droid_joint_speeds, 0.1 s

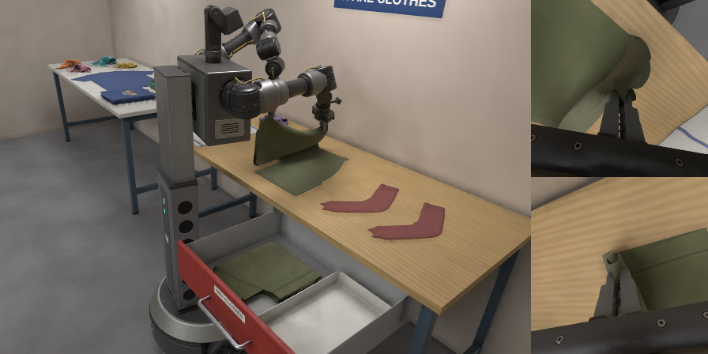R joints 96 -9 -111 58 -53 5 -28, 662 89 315, 30 27 -91, 21 -96 -21, 5. L joints 122 -2 -94 127 -69 25 76, 322 16 439, 0 7 -100, -57 82 5, 4. Torso joints 773. Base. Camera -493 -1484 968, 42 79 -44, 89 -45 4

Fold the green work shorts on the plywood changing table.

[0.01, -0.09, 0.03, -0.02, -0.04, -0.05, 0.10, 1.00, 0.12, 0.10, 0.01, 0.16, -0.09, 0.19, -0.44, 1.00, -0.002, 0.000, 0.000, 0.00]
